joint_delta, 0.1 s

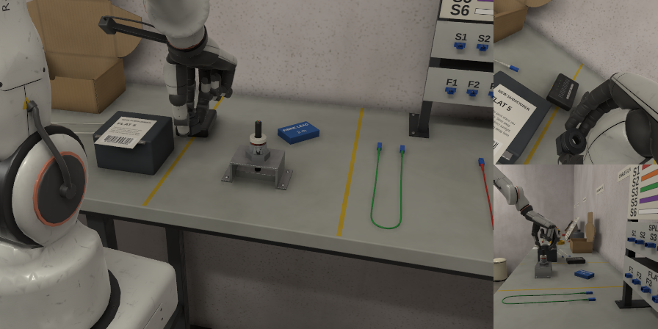R joints 3 -2 137 44 14 -56, 533 38 964, 0 7 -100, 99 12 1, 34, tips 21 39 176, 33 94 178, 8 95 177, -14 58 82, -30 58 74. Torso joints 539. Camera -302 -378 1418, 81 29 -51, 34 -94 0

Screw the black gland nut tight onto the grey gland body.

R506464483297540705485t503525493i499487496m500488496r500502498l500501498
